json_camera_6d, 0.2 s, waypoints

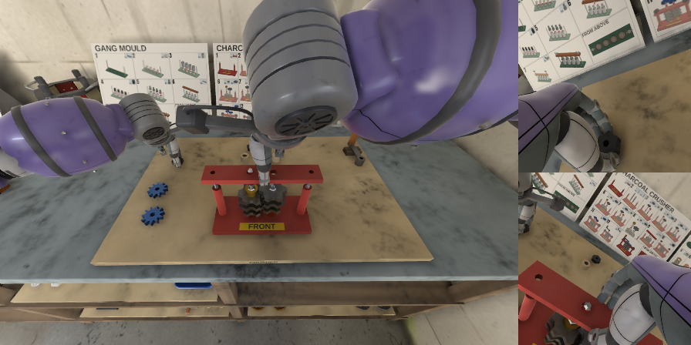R 8 -4 340, -1 71 71, 0 -71 71, 34, tips 15 23 124, 24 72 125, 6 72 125, -10 43 56. L -252 -39 566, 0 71 71, 44 64 -64, 25, tips 15 -28 124, 24 -68 125, 6 -68 125, -10 -40 64. Base. Head 0 45. Camera 406, 0 -71 -71
{"right": {"position": [0.008, -0.004, 0.340], "rotation": [-1.000, -0.003, -0.008, -0.004, -0.708, 0.706], "gripper": 0.034, "thumb": [0.015, 0.023, 0.124], "index": [0.024, 0.072, 0.125], "middle": [0.006, 0.072, 0.125], "ring": [-0.010, 0.043, 0.056]}, "left": {"position": [-0.252, -0.039, 0.566], "rotation": [0.899, -0.312, 0.306, 0.437, 0.635, -0.637], "gripper": 0.025, "thumb": [0.015, -0.028, 0.124], "index": [0.024, -0.068, 0.125], "middle": [0.006, -0.068, 0.125], "ring": [-0.010, -0.040, 0.064]}, "base": [0.000, 0.000, 0.000], "head": [-0.001, 0.786]}

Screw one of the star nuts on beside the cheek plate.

{"right": {"position": [0.008, 0.002, 0.345], "rotation": [-1.000, -0.003, -0.009, -0.005, -0.709, 0.706], "gripper": 0.020, "thumb": [0.018, 0.050, 0.116], "index": [0.022, 0.057, 0.122], "middle": [0.006, 0.060, 0.122], "ring": [-0.010, 0.043, 0.056]}, "left": {"position": [-0.252, -0.039, 0.565], "rotation": [0.899, -0.313, 0.306, 0.438, 0.635, -0.636], "gripper": 0.009, "thumb": [0.018, -0.052, 0.115], "index": [0.022, -0.055, 0.121], "middle": [0.005, -0.055, 0.120], "ring": [-0.010, -0.040, 0.061]}, "base": [0.000, 0.000, 0.000], "head": [-0.001, 0.786]}
